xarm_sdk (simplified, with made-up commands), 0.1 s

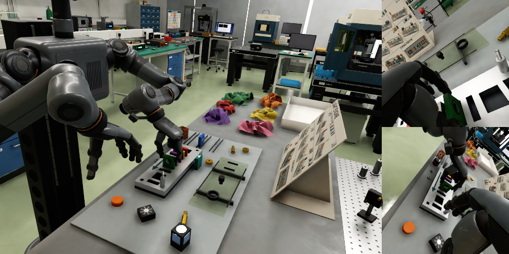R 485 -264 185, -1 -1 -100, 11 99 -1, 96, tips 17 -13 122, 29 106 123, 6 107 125, -18 107 121. L 499 5 81, 0 0 -100, -98 -20 0, 23, tips 17 -19 123, 26 -73 125, 6 -45 63, -14 -43 56. Base. Camera 888 -692 545, -38 83 -40, 89 44 7
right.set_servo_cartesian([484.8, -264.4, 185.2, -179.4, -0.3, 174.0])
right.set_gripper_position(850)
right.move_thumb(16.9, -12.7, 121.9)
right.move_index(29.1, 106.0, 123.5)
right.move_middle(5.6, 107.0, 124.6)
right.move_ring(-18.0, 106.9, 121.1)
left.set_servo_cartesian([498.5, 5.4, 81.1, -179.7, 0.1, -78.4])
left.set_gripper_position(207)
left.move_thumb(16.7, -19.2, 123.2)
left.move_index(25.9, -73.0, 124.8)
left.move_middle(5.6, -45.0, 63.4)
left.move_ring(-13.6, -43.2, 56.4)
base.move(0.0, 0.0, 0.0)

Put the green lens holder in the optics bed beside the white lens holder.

right.set_servo_cartesian([484.6, -264.2, 185.3, -179.3, -0.3, 174.0])
right.move_thumb(16.8, -12.7, 121.9)
right.move_index(29.1, 105.9, 123.5)
right.move_ring(-18.0, 106.8, 121.1)
left.set_servo_cartesian([497.7, 5.3, 78.0, -179.7, 0.1, -78.4])
left.set_gripper_position(73)
left.move_thumb(19.3, -36.7, 119.8)
left.move_index(24.4, -55.3, 120.4)
left.move_middle(5.6, -44.6, 63.6)
left.move_ring(-13.5, -43.3, 56.4)
